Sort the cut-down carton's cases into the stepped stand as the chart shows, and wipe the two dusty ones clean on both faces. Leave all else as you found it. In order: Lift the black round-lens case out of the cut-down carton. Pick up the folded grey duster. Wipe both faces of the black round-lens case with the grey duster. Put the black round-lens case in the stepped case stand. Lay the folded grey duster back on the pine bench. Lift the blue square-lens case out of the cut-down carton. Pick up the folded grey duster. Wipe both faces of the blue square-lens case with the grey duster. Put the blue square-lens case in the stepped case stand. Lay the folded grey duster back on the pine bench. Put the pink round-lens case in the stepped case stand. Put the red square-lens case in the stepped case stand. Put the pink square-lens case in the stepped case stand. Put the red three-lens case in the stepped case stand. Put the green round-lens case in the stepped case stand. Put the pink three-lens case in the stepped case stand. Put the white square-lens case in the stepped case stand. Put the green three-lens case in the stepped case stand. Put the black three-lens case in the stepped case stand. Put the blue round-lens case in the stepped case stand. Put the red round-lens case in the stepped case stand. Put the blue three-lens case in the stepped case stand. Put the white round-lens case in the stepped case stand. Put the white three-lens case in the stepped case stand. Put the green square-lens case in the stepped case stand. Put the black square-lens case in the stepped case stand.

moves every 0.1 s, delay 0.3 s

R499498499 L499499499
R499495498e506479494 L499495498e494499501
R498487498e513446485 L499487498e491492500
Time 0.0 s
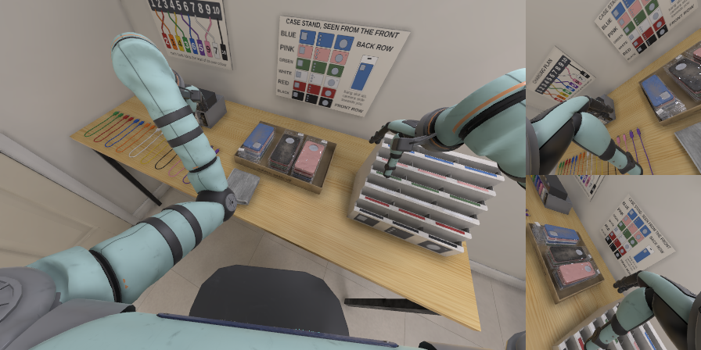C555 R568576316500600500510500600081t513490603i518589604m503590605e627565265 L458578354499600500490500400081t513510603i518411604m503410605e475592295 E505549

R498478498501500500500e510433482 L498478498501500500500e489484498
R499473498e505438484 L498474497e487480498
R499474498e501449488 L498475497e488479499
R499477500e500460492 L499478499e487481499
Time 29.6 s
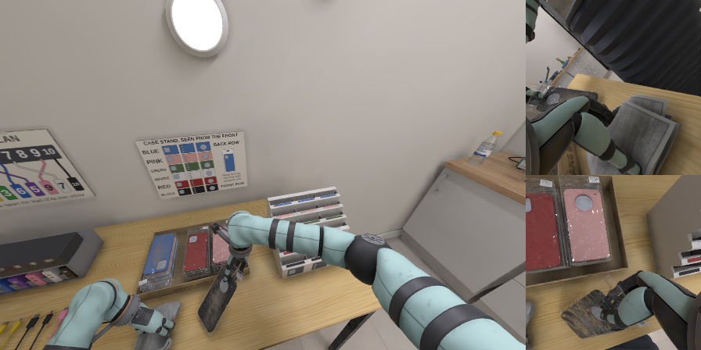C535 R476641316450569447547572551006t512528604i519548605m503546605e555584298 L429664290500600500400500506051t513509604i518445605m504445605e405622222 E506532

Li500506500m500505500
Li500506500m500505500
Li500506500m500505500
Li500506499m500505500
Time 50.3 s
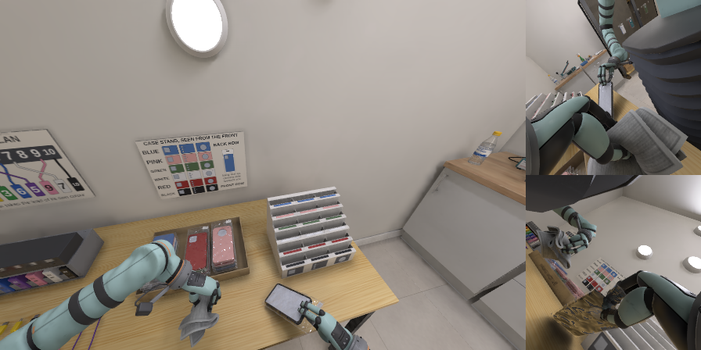C535 R530645296445557561459418539006t512528605i520546604m507547605e623599246 L464639297508598484400507496012t510490604i517466602m504464604e385603254 E506532

L500499498500501501500
hold
hold
hold
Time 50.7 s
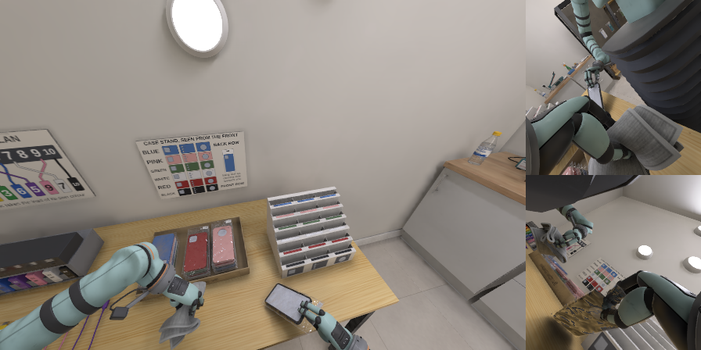C535 R530645296445557561459418539006t512528605i520546604m507547605e624599246 L456639295504599491400504507012t511490604i517466602m504464604e383602251 E506532

R499498499
hold
hold
hold
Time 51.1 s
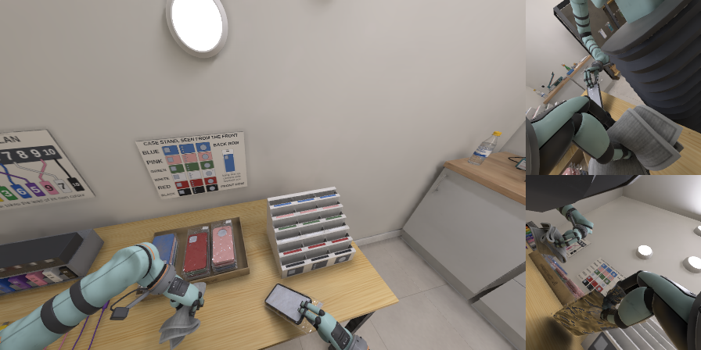C535 R530645296445557561459418539006t512528605i520546604m507547605e623599246 L456639295504599491400504507012t511490604i517466602m504464604e383602251 E506532

L487499496504505502500
L476500493508510503500
L479500494507509502500
L487499496504506502500
L494499497502503501500t504463489
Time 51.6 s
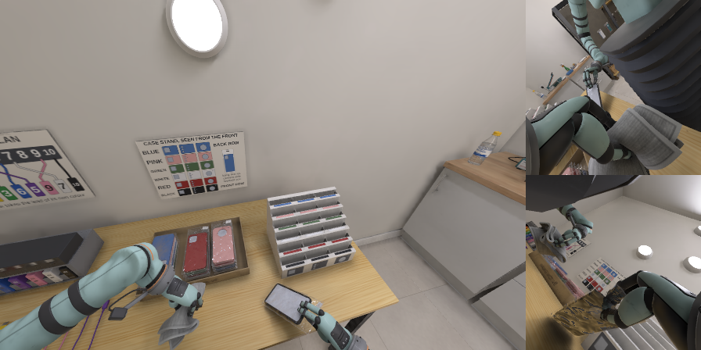C535 R530645296445557561459418539006t512528605i520546604m507547605e623599246 L452640294502600494401502513012t511490605i517466602m504464604e380599247 E506532

hold
L500498500
L500498500
hold
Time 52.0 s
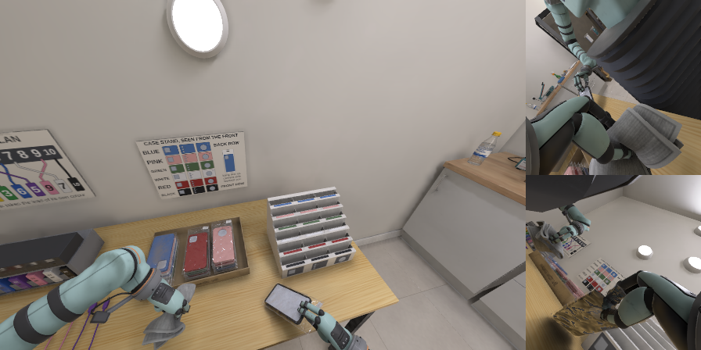C535 R530645296445557561459418539006t512528605i520546604m507547605e623599246 L447640293500600500402500520012t512490605i517466602m504464604e379597245 E506532

hold
L494500497
L486502496
L475507493
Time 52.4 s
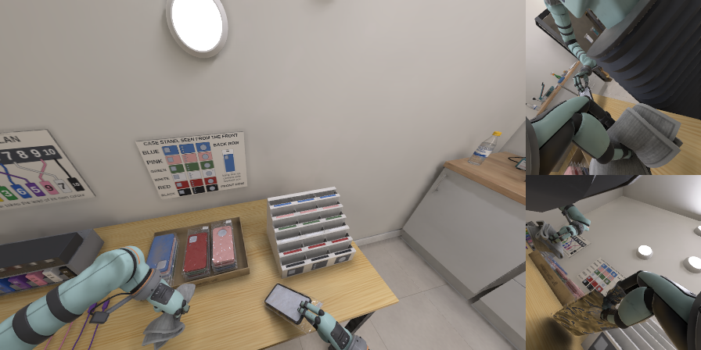C535 R530645296445557561459418539006t512528605i520546604m507547605e623599246 L447640293500600500402500520012t512490605i517466602m504464604e379597245 E506532

L467513490e496495474
L471526492
L481537495
L491535497
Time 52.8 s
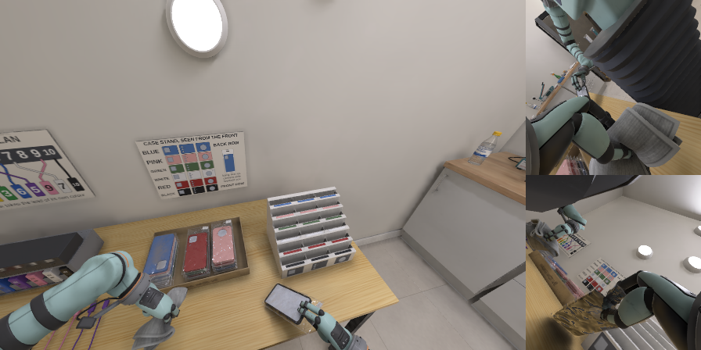C535 R530645296445557561459418539006t512528605i520546604m507547605e623599246 L437644291501600500402501520012t512490605i517466602m504464604e377595237 E506532

L498527499
L500519500
L500512499
R500499499 L500505499
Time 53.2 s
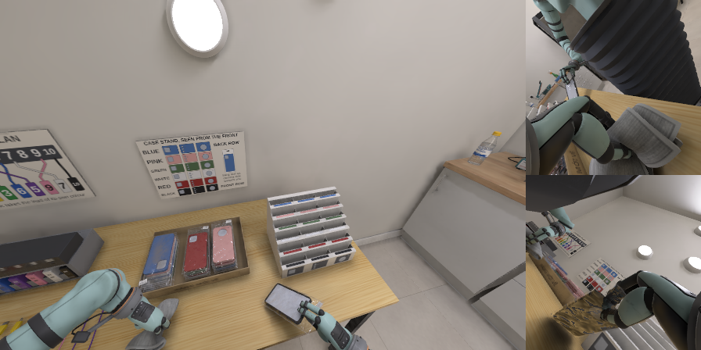C535 R530645296445557561459418539006t512528605i520546604m507547605e624599246 L432659290501600499402501520012t512490605i517466602m504464604e381601232 E506532

L501500499501500501500
hold
L500499499
Lt503466491i497515491m501508495
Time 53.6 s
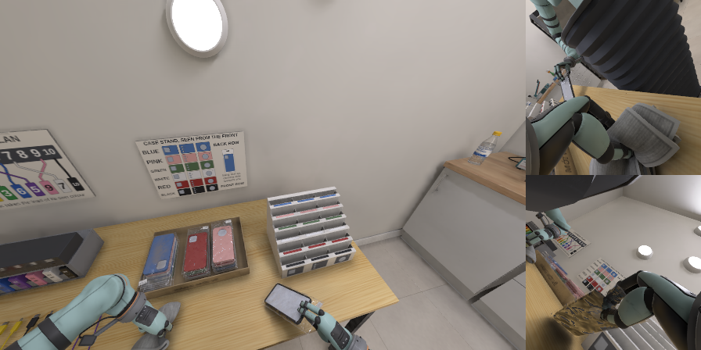C535 R530645296445557561459418539006t512528605i520546604m507547605e623599246 L432662290500600500402500520012t512490605i517466602m504464604e382603232 E506532

Lt502481499i500496501m499489503
Lt499515500i502469505m498460503
Lt501536490i502443499m499436493
Lt500541484i501429481m501437483
Lt500529483i499449480m502463483
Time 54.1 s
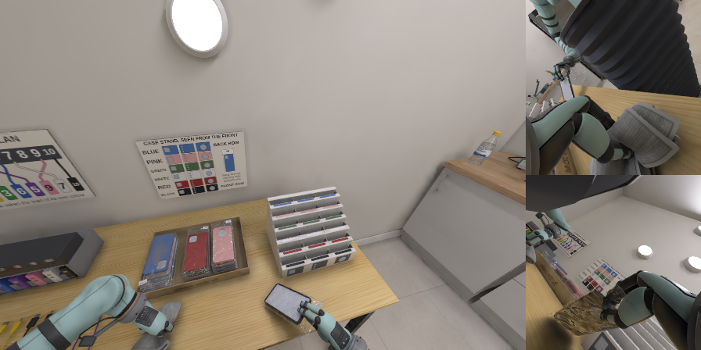C535 R530645296445557561459418539006t512528605i520546604m507547605e623599246 L432662289500600500402500520024t511491606i518457606m503450607e382603232 E506532

Lt501512490i499477484
hold
Li500499499m500498499
Lm500499500
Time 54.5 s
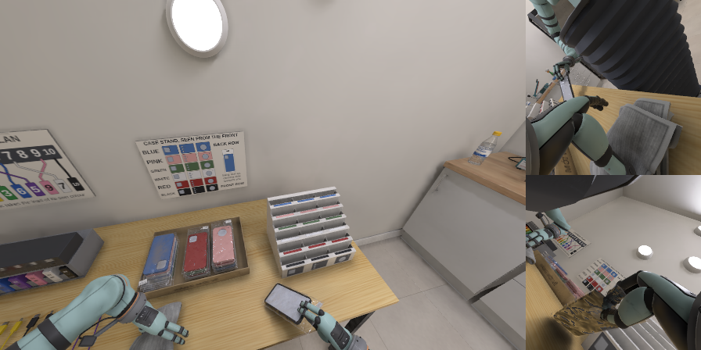C535 R530645296445557561459418539006t512528605i520546604m507547605e623599246 L432662289500600500402499520081t512531590i518391591m504391592e382603232 E506532

R500497499 Lt500497502i500503502m500502502
R500492499500500499500t503519494i498494498m498491496e503494504 L500497499t500492507i500509507m500508507
R499484500499500499500t502518494 L500495500t500489509i500512509m500512509
R495472505498502499500t502517494i498494498m498492496 L500491500t500490507i500511508m500512509
R489461510497503500500t502516495 L500488499i500512508m500513508e498497500
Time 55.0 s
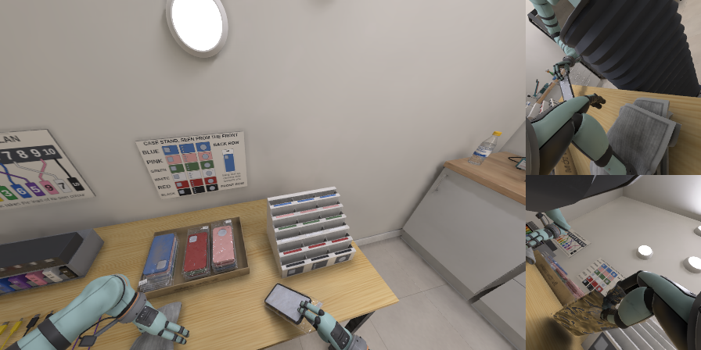C535 R530644296445557561459418539006t512528605i520546604m507547605e624598247 L432662289500600500402499520081t513530590i518392591m504391592e382603232 E506532

R481461519497505504500t501515495 L500484499t500496502i500510506m500506503
R473466527497507508500e483514520 L500481500t500496502i500506503m500506503
R469468531497508510500e475520525 L500480501t500495503i500504502
R468469533498508511500t501514495e470522526 L499480503t500494504
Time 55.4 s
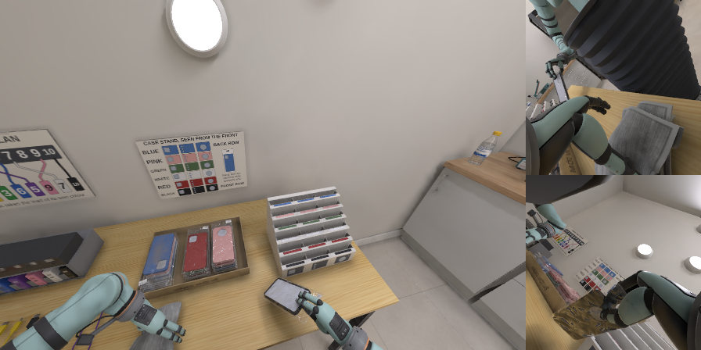C535 R526631300447559561460419544006t512528605i519547605m506547606e624596249 L431658289499600500402499520081t513519598i518405602m504406603e381601232 E506532

R468470533498508511500e465522526 L496481508500498499500t500501499i500503501m500501500
R468470533497509511500i499494498m499492497e462519526 L493483514500496499500t500499500i500501500m500501500
R469469533497509511500e459516526 L491485518500496499500t500497501
R471467533496509510500e458512526 L490487521500495500500
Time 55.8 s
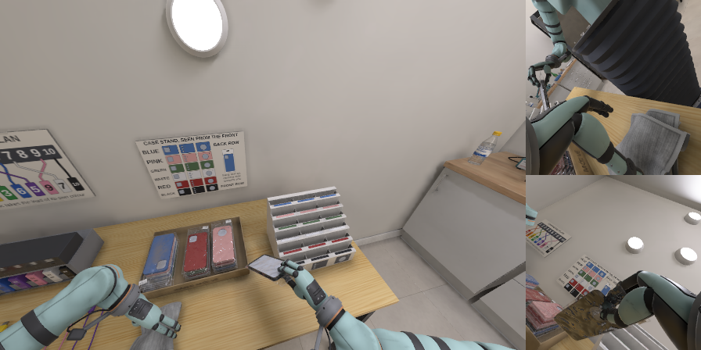C535 R513618314446554564478417551006t512528605i519547605m506547606e612604261 L431650291500600500402499520081t513514602i518411604m504410605e378596234 E506532

R477464534495509509500e460506526 L490489522500494500500i500499500
R484461535494509508500e465499525 L490490522500495500500
R500459532491509505500t500514496e478490524 L490491522500495500500
R516458527489507501500e495481522 L490492523500494500500
